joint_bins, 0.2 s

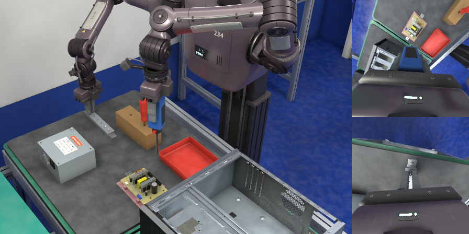R joints 96 88 -125 108 -62 -9 11, 337 -436 24, 0 0 -100, -99 -13 0, 8. L joints 142 18 -123 99 -70 46 97, 468 82 358, 0 0 -100, -93 -38 0, 42. Torso joints 751. Base. Camera 1230 871 1183, -58 -54 -61, -69 72 2

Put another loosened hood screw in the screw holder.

128 127 128 128 128 128 128 54 128 128 128 127 128 128 128 74 128 128 128 128
